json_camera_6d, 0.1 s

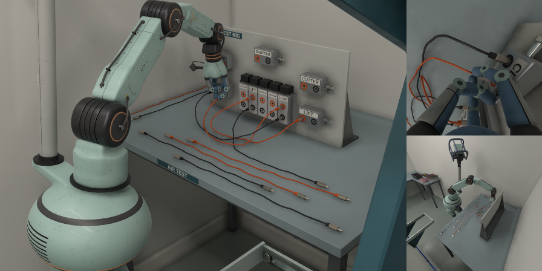R 54 -147 1935, 10 88 47, 82 -34 46, 14, tips 0 28 102, 8 -1 143, -9 2 143. Base. Camera 778, -4 -90 -43
{"arm": {"position": [0.054, -0.147, 1.935], "rotation": [-0.567, -0.334, 0.753, 0.817, -0.344, 0.463], "gripper": 0.014, "thumb": [0.000, 0.028, 0.102], "index": [0.008, -0.001, 0.143], "middle": [-0.009, 0.002, 0.143]}, "base": [0.000, 0.000, 0.000]}

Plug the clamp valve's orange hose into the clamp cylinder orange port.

{"arm": {"position": [0.056, -0.150, 1.937], "rotation": [-0.567, -0.330, 0.755, 0.813, -0.368, 0.450], "gripper": 0.000, "thumb": [0.000, 0.028, 0.102], "index": [-0.003, 0.000, 0.137], "middle": [0.003, 0.000, 0.136]}, "base": [0.000, 0.000, 0.000]}
